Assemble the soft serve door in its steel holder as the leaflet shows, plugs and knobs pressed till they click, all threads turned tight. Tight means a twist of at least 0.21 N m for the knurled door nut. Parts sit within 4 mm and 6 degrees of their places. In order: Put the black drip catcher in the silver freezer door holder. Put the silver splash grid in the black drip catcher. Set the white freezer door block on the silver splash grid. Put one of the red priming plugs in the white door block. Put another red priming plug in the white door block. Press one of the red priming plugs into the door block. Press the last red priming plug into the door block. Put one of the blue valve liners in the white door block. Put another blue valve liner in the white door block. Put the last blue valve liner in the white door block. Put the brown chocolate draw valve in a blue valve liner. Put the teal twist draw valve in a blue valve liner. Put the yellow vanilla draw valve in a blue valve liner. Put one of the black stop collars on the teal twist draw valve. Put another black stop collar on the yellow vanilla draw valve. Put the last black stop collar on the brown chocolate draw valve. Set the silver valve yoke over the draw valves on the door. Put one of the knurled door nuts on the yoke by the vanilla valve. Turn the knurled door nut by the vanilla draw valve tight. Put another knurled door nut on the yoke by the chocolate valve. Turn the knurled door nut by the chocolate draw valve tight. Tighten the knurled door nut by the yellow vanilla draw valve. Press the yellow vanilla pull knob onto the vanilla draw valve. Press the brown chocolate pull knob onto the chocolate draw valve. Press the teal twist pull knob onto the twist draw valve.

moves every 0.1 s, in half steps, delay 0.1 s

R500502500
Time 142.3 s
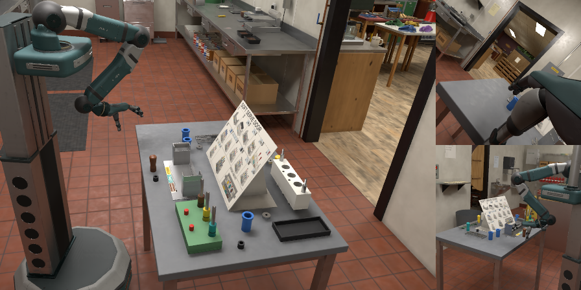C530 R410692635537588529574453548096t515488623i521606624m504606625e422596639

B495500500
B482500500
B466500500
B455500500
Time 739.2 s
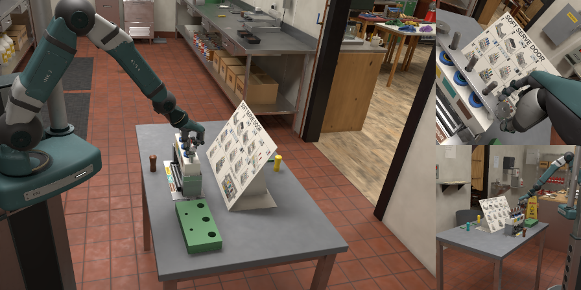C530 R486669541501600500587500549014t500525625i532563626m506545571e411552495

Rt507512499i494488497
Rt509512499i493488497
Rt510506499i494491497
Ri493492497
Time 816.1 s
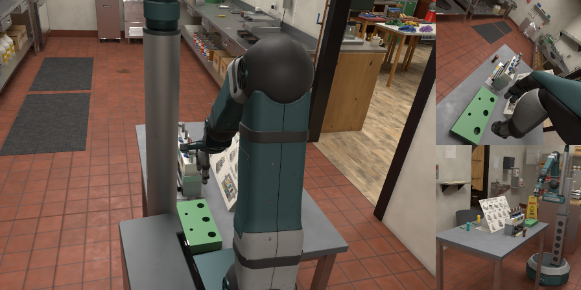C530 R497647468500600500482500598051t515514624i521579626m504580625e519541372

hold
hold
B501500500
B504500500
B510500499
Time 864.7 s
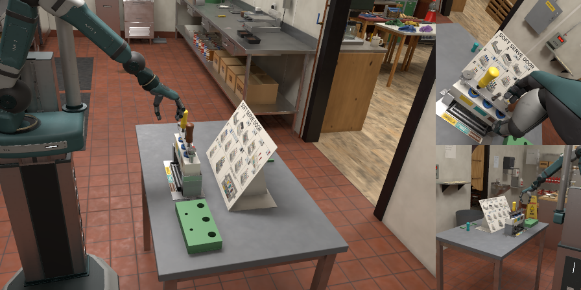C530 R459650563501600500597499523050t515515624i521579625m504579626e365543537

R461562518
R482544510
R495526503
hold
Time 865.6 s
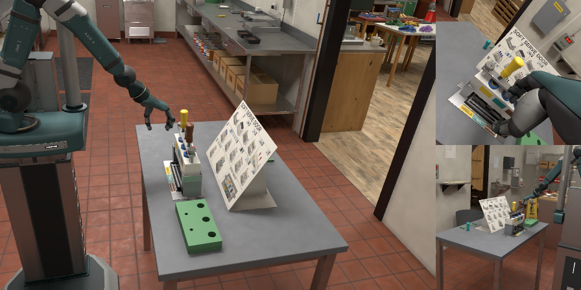C530 R452662566500600500596500527050t515515624i521579625m504579626e368544539

B477500498
B468500497
B460500495
B453500494
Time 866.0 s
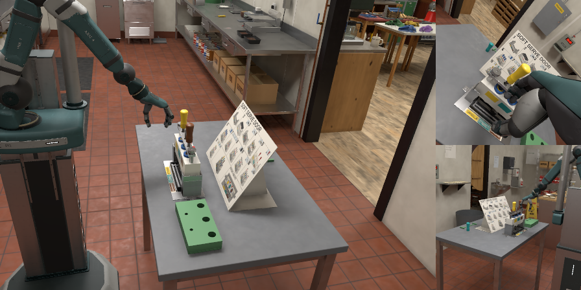C530 R450662574500600500597500526050t515515624i521579625m504579626e365544547

B447500494
B441500493
B436501492
B432501492
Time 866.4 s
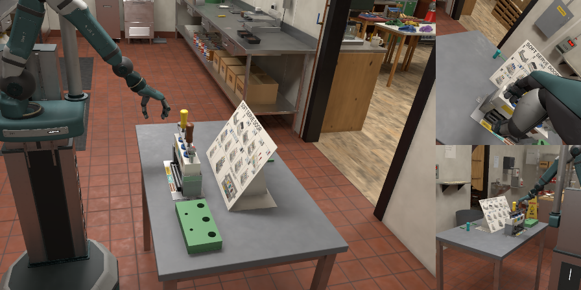C530 R444662593500600500597500524050t515515624i521579625m504579626e359544568

B429501494
B428500494
B428501493
B429501492
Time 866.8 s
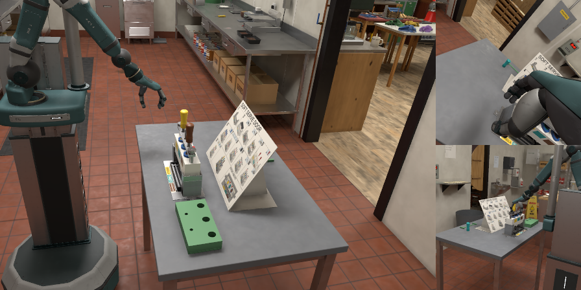C530 R437662620500600500597500522050t515515624i521579625m504579626e352544596

B431501493
B435500495
B439500494
B444500494
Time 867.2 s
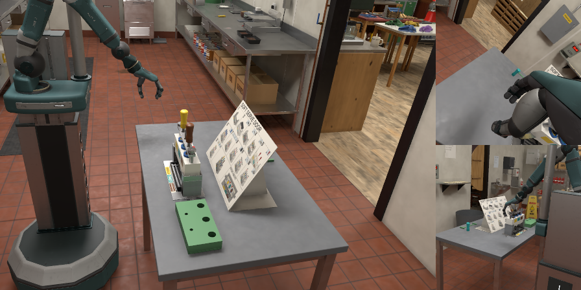C530 R431662646500600500598500520050t515515624i521579625m504579626e345544624

B450500494
B458500495
B466500496
B474500497
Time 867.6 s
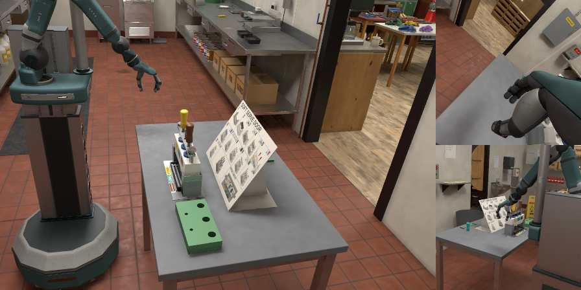C530 R426661665500600500598500519050t515515624i521579625m504579626e340544644

B482500498
B491500499
B496500498
B495500493
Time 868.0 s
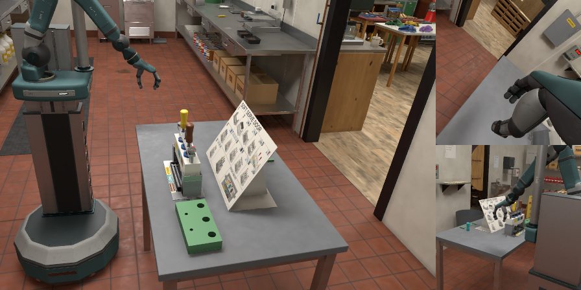C530 R425661672500600500598500518050t515515624i521579625m504579626e339544652

B491500485
B485501477
B480501470
B476501464
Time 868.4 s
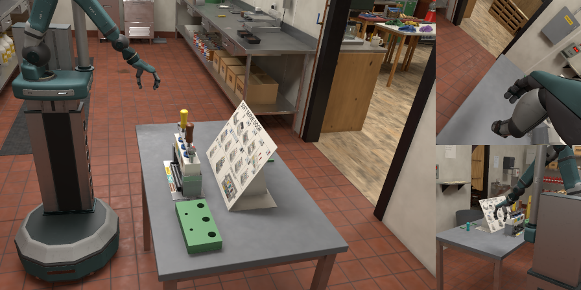C530 R424662671500600500599500514050t515515624i521579625m504579626e338544655

B472501458
B467502451
R500502500 B463502445
B460502441
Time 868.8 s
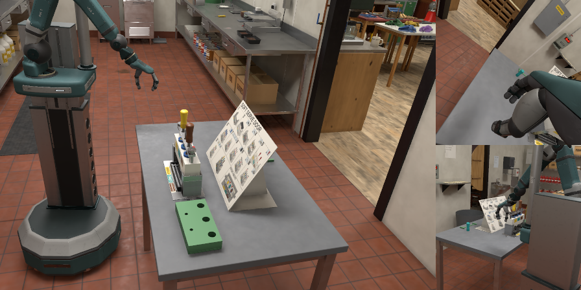C530 R423662668500600500600500502050t515515624i521579625m504579626e335544663

R499502498 B456503436
B453503429
B450504426
B448504423
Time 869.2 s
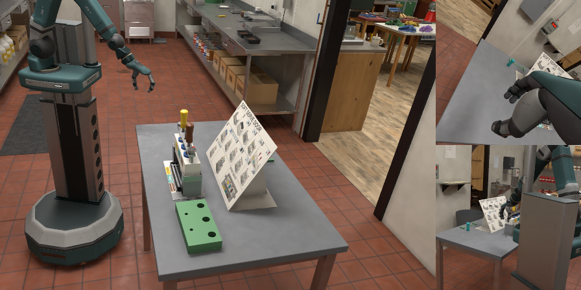C530 R420662664500600500598500482050t515515624i521579625m504579626e333544676

B446504421
B445504419
B444505416
B443505415
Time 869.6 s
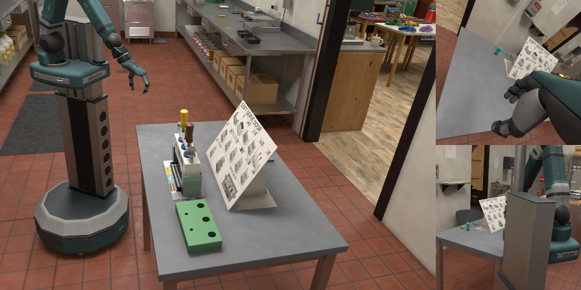C530 R416662660500600500592500460050t515515624i521579625m504579626e333544692

R500502497 B443505416
B443505416
B443505416
B444505418
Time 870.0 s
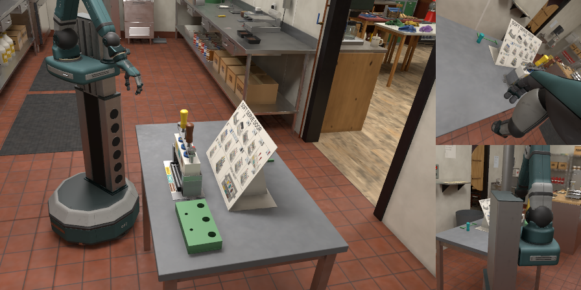C530 R410661657500600500578500438050t515515624i521579625m504579626e338544709

B446505420
B448504423
B450504427
R500502500 B452504430
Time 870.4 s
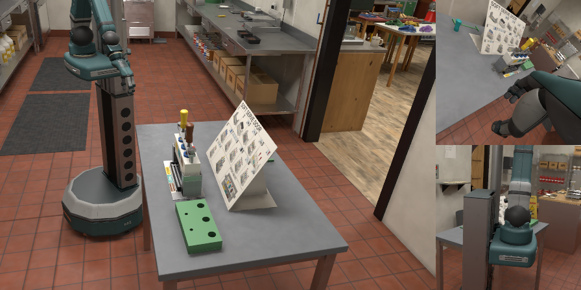C530 R404661656500600500561500421050t515515624i521579625m504579626e347544723

B455504433
B458503439
B462503445
R500502500 B466503451
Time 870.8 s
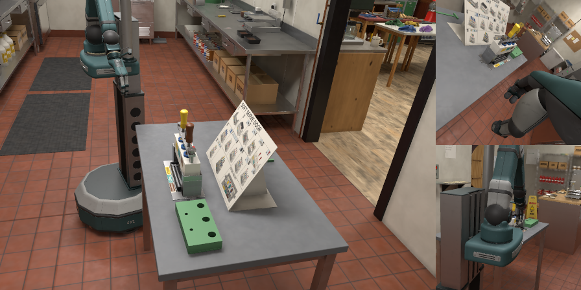C530 R399661656500600500543500410050t515515624i521579625m504579626e357544733

R500502500 B470502458
B474502466
B479501472
R500502500 B483501479
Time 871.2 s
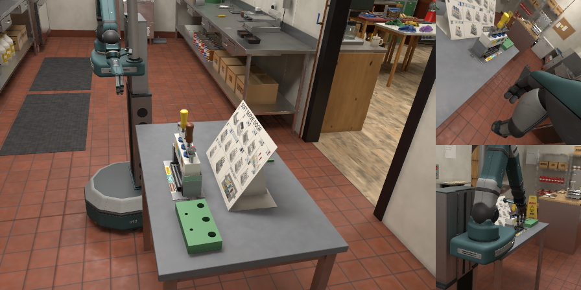C530 R395662656500600500530500405050t515515624i521579625m504579626e365544739

B488501485
R500502500 B493501490
B497501496
B495501497
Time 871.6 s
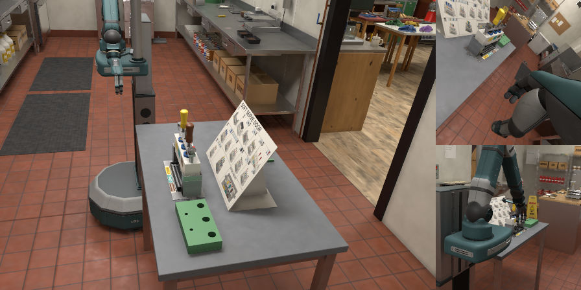C530 R395662657500600500526500403050t515515624i521579625m504579626e368544741

B487501498
B478501500
B469501505
B461500508
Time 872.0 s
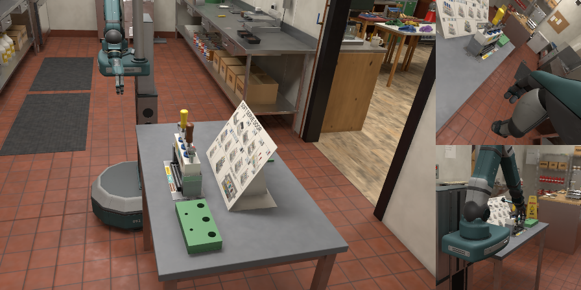C530 R397662658500600500524500403050t515515624i521579625m504579626e373544742

B453500509
B446499509
B440499508
B436499507
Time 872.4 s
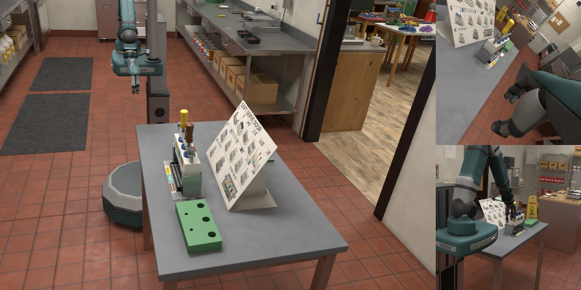C530 R416662663500600500524500403050t515515624i521579625m504579626e391544747

B433499506
B430498506
B428498504
B427498502
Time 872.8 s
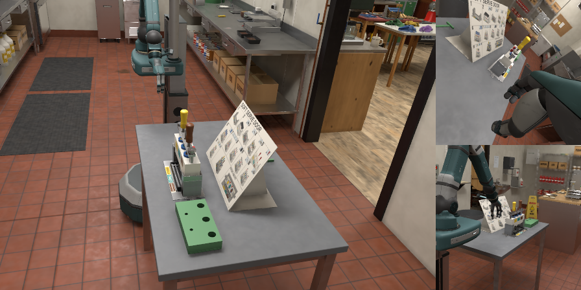C530 R444662670500600500525500403050t515515624i521579625m504579626e419544754

B429498500
B432498499
B435499498
B439499497
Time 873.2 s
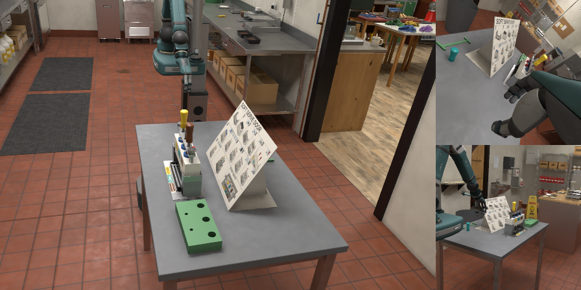C530 R474662678500600500525500403050t515515624i521579625m504579626e448544762

B445499498
B451499498
B458499497
B466499497
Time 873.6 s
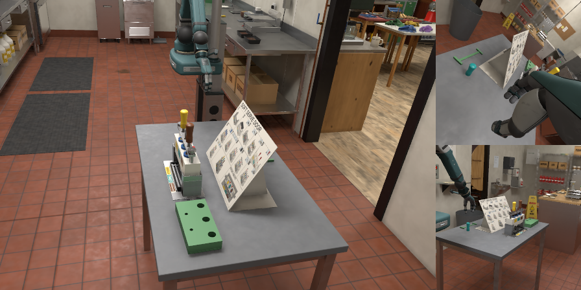C530 R497662684500600500525500403050t515515624i521579625m504579626e471544769

B475499498
B484499498
hold
hold
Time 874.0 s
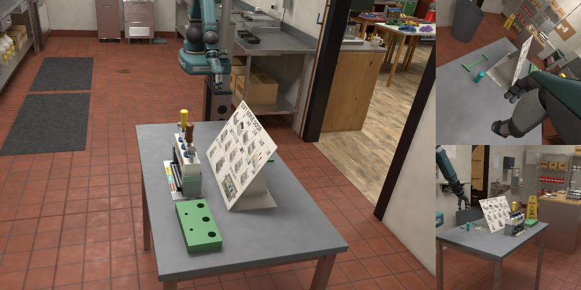C530 R508662687500600500525500403050t515515624i521579625m504579626e482544772

hold
hold
hold
R511510487500498500500 B500500500
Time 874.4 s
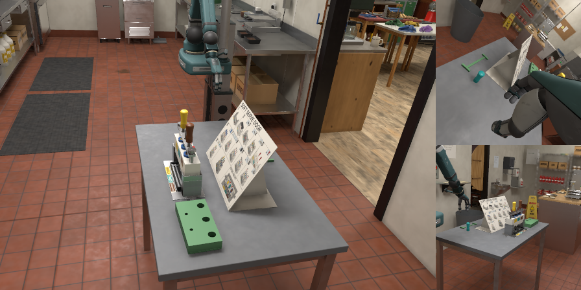C530 R508662687500600500524500403050t515515624i521579625m504579626e482544772

R524522472500496500500
R548540448500492500500
R568552429500490500500
R578560419500490500500
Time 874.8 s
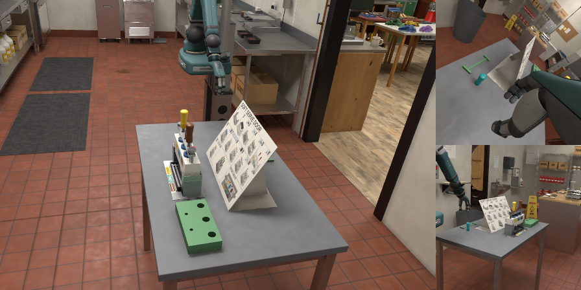C530 R513666682500600500527500404050t515515624i521579625m504579626e485548764

R581564416500490500500
R583564414498490500500
R581564416498490498500
R572560428498492498500
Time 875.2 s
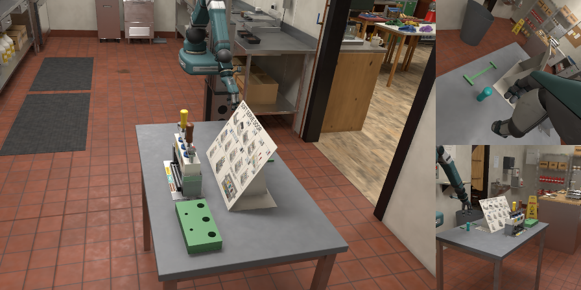C530 R530678664499600501535502406050t515515624i521579625m504579626e495562746

R557556442
R537544463498496498500
R519532483
R507516494
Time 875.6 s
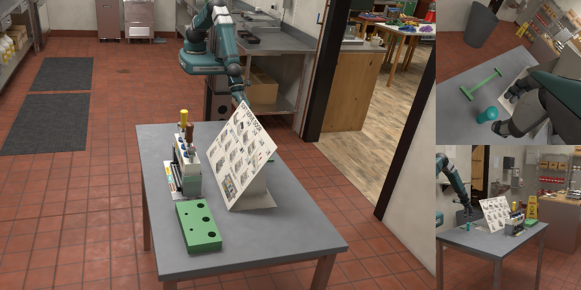C530 R542690651499600501539502408050t515515624i521579625m504579626e502577735

hold
hold
hold
R500516500
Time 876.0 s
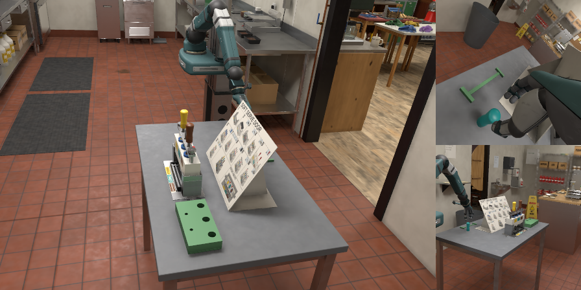C530 R543692651500600501539501408050t515515624i521579625m504580626e503578734

R500532498t500506500i500495500m500494500
R498548498
R498558500i500495500
R498558502t500504499m500499499
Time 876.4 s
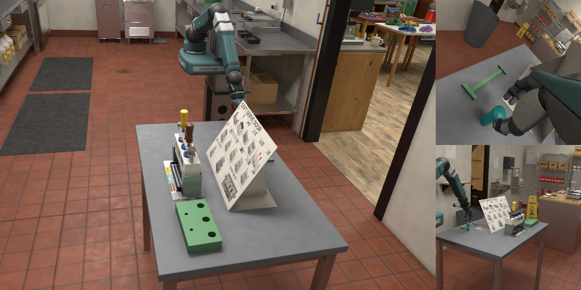C530 R543699650500600501539501408040t515519624i521575626m505574626e504582732

R500548500t500502500i500498500m500498500
R500536500t500503500i500497500m500498500
R498526502t500498501i500499500m499500500
R498514502t500499500m500499500
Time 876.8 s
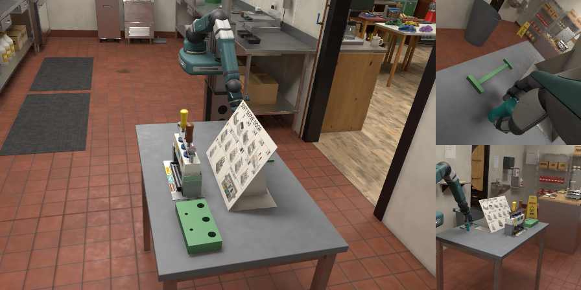C530 R543708650500600501539501408035t515523624i521571626m504572626e505589729

R500506500
hold
Rt500505500i500494500m500495500
Rt500504500m500495500
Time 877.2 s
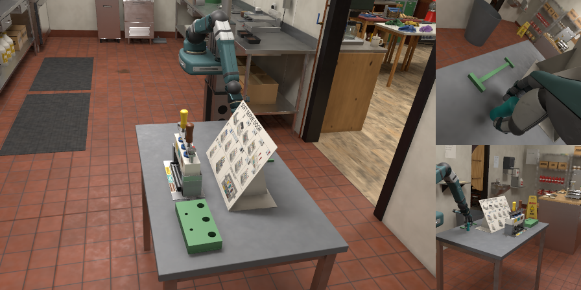C530 R543709650500600500539501408035t515521624i521572626m504571625e506590728

Rt500504500i500494500m500495500
Rt500504500i500494500m500495500
Ri500494500m500495500
Rt500504500i500494500m500494500
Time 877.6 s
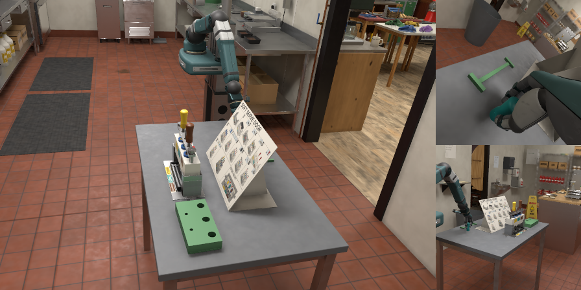C530 R543709650500600500539500408022t515527624i521563626m504565626e506590728

Rt500501500i500494500m500494500
Rt500499500i500499500m500494500
Rt500504499i500497499m500499499
Rt501510498i500495498m500500499
